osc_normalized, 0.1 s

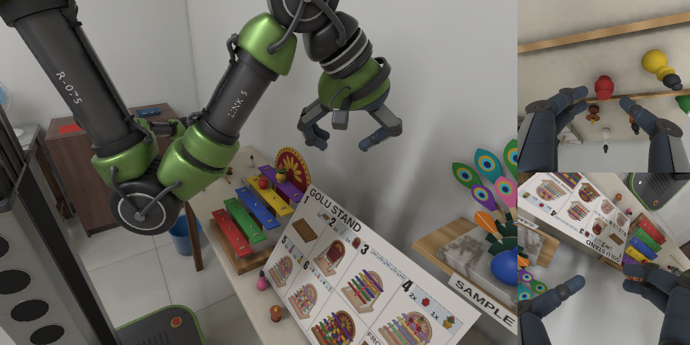R 461 -369 471, 25 23 -94, -67 74 0, 46, tips 0 -32 129, 12 31 130, -12 31 130. L 470 422 52, 33 -9 -94, 26 97 0, 45, tips 0 31 145, 12 -30 147, -12 -30 146. Base. Camera 144 -664 666, 41 76 -51, 88 -48 -1

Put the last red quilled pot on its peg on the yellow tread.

[0.000, 0.000, 0.000, 0.000, 0.000, 0.000, 0.26, 0.000, 0.000, 0.000, 0.000, 0.000, 0.000, 0.000, 0.000, 0.000, 0.000, 0.002, -0.034, 0.000, 0.000, 0.000, 0.29, 0.000, 0.000, 0.000, 0.000, 0.000, 0.000, 0.000, 0.000, 0.000, 0.000, 0.000, 0.000]
